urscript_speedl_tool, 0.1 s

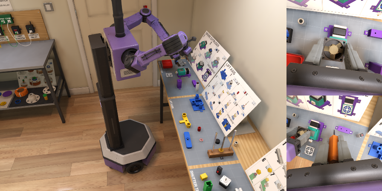R 289 886 1455, 38 89 26, 56 0 -83, 20. L 258 1010 1604, 50 87 5, 10 0 -99, 49. Base. Camera 1119, -3 64 77, 100 5 0

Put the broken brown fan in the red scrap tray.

speedl(in_tool([0.000, 0.000, 0.000, 0.00, 0.00, 0.00]), a=5) # right
rq_move(255) # right
speedl(in_tool([-0.100, -0.205, -0.055, 0.07, 0.01, -0.10]), a=5) # left
rq_move(150) # left
set_base([0.000, 0.000, 0.00])
